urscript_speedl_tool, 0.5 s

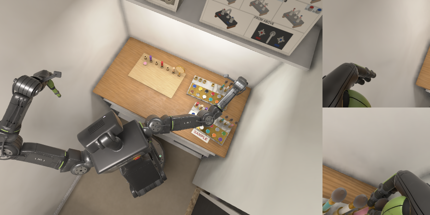R 541 1165 562, 3 100 0, 66 -2 75, 2, tips 15 37 124, 23 52 125, 6 56 125, -10 43 56, -22 42 51. L -522 769 376, 0 100 0, 47 0 -88, 96, tips 15 12 123, 21 -106 124, 4 -106 125, -13 -107 122, -28 -104 102. Base. Camera 1304, 0 95 32, 100 0 0

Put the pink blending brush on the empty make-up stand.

speedl(in_tool([0.001, 0.000, 0.023, -0.01, 0.01, 0.00]), a=5) # right
rq_move(255) # right
set_thumb([0.000, 0.000, 0.000]) # right
set_index([0.000, 0.000, 0.000]) # right
set_middle([0.000, 0.000, 0.000]) # right
set_ring([0.000, 0.000, 0.000]) # right
set_little([0.000, 0.000, 0.000]) # right
speedl(in_tool([0.000, 0.000, 0.000, 0.00, 0.00, 0.00]), a=5) # left
rq_move(0) # left
set_thumb([0.000, 0.000, 0.000]) # left
set_index([0.000, 0.000, 0.000]) # left
set_middle([0.000, 0.000, 0.000]) # left
set_ring([0.000, 0.000, 0.000]) # left
set_little([0.000, 0.000, 0.000]) # left
set_base([0.000, 0.000, 0.000])
